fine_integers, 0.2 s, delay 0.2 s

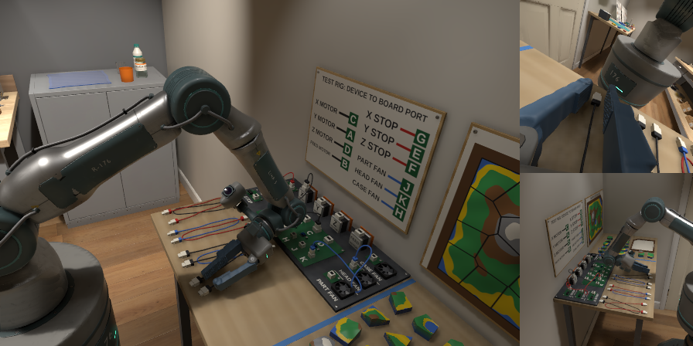R 385 73 39, -77 -54 -34, -61 78 14, 24. Base. Camera 431 -500 628, 9 87 -49, 100 -8 5
38508,7297,3950,7142,-17893,3106,2375,0,0,0

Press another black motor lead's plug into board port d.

38136,7106,2940,7157,-17937,3102,2210,-5,-2,-1
